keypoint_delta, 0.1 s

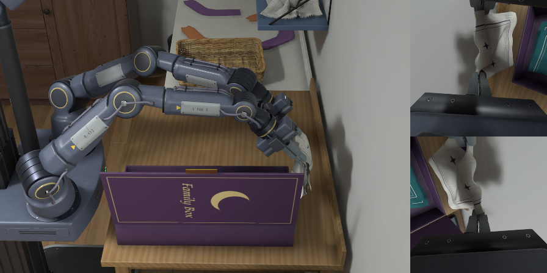R 243 1106 1320, 71 69 -15, 70 -72 -2, 2. L 246 1113 1447, 71 69 -15, -69 72 1, 3. Base. Camera 1382, -1 61 79, 100 2 0

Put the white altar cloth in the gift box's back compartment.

R502505499507493499500499500 L503505500500500498505492497 B500500500
